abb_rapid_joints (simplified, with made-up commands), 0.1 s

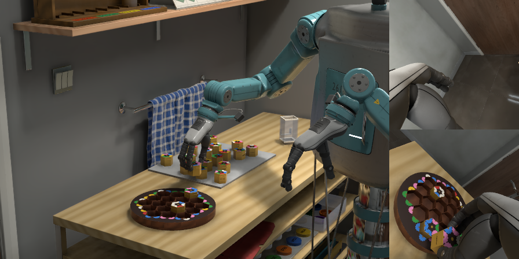R joints -7 49 -3 120 40 -59 3, 399 -339 108, 2 -9 -100, 93 36 -1, 32, tips 15 23 124, 21 70 125, 4 70 125. L joints 31 39 -26 139 29 -107 47, 413 216 258, 0 0 -100, -100 0 0, 96, tips 15 12 123, 21 -106 124, 4 -106 125. Torso joints 349. Base. Camera 1229 1255 767, -44 -85 -29, -89 46 0
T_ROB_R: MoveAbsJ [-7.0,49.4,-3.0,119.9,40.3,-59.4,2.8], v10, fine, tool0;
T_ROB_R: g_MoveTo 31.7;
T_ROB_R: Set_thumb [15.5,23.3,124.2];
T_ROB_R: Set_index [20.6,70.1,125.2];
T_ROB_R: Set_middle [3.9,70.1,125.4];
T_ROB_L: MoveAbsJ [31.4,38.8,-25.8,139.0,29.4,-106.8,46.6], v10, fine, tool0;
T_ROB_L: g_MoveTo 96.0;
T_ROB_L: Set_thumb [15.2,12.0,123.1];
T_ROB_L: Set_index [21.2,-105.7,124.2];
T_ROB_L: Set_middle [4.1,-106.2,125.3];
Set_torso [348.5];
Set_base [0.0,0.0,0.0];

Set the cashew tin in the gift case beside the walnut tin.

T_ROB_R: MoveAbsJ [5.9,41.4,-14.4,118.0,32.3,-66.1,5.5], v600, fine, tool0;
T_ROB_R: g_MoveTo 17.0;
T_ROB_R: Set_thumb [16.9,41.6,119.1];
T_ROB_R: Set_index [20.3,58.2,122.4];
T_ROB_R: Set_middle [4.2,62.5,123.2];
T_ROB_L: MoveAbsJ [31.3,38.9,-25.7,139.0,29.5,-106.7,46.6], v10, fine, tool0;
Set_base [0.1,-0.1,0.0];
